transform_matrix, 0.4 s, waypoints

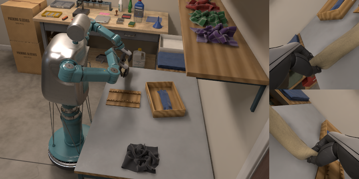R 416 169 887, 0 -1 -100, 100 -8 0, 2, tips 14 34 125, 22 50 126, 2 50 126. L 441 384 887, 0 0 -100, -99 13 0, 1, tips 15 -34 125, 22 -52 126, 2 -50 125. Base. Camera 433 -1470 1960, 4 80 -59, 100 0 6
right matrix: 0.081 0.997 -0.004 0.416 0.997 -0.081 -0.006 0.169 -0.006 -0.004 -1.000 0.887; gripper: 0.002; thumb: 0.014 0.034 0.125; index: 0.022 0.050 0.126; middle: 0.002 0.050 0.126
left matrix: -0.135 -0.991 0.001 0.441 -0.991 0.135 0.000 0.384 0.000 -0.001 -1.000 0.887; gripper: 0.001; thumb: 0.015 -0.034 0.125; index: 0.022 -0.052 0.126; middle: 0.002 -0.050 0.125
base: 0.000 0.000 0.000

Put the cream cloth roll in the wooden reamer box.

right matrix: -0.004 1.000 -0.014 0.510 1.000 0.004 -0.002 0.059 -0.002 -0.014 -1.000 0.920; gripper: 0.000; thumb: 0.020 0.071 0.108; index: 0.018 0.025 0.113; middle: 0.005 0.038 0.119
left matrix: -0.051 -0.999 -0.011 0.515 -0.999 0.051 0.002 0.276 -0.002 0.012 -1.000 0.922; gripper: 0.000; thumb: 0.020 -0.072 0.107; index: 0.018 -0.025 0.113; middle: 0.005 -0.039 0.119
